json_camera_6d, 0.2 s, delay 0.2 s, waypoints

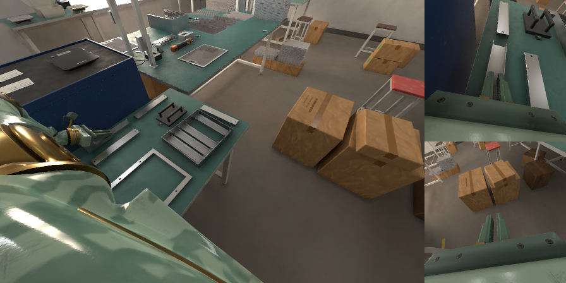R 530 137 331, 57 -10 82, 72 55 -43, 9. L -501 -38 732, 48 -13 87, 80 47 -37, 9. Base. Head 35 52. Camera 573, 0 -62 -79
{"right": {"position": [0.530, 0.137, 0.331], "rotation": [0.411, -0.827, -0.384, 0.715, 0.553, -0.427], "gripper": 0.009}, "left": {"position": [-0.501, -0.038, 0.732], "rotation": [0.361, -0.871, -0.332, 0.800, 0.473, -0.370], "gripper": 0.009}, "base": [0.000, 0.000, 0.000], "head": [0.610, 0.907]}

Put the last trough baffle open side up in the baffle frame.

{"right": {"position": [0.530, 0.136, 0.331], "rotation": [0.405, -0.830, -0.383, 0.725, 0.547, -0.418], "gripper": 0.009}, "left": {"position": [-0.501, -0.040, 0.731], "rotation": [0.367, -0.870, -0.330, 0.799, 0.476, -0.366], "gripper": 0.020}, "base": [0.000, 0.000, -0.001], "head": [0.610, 0.907]}
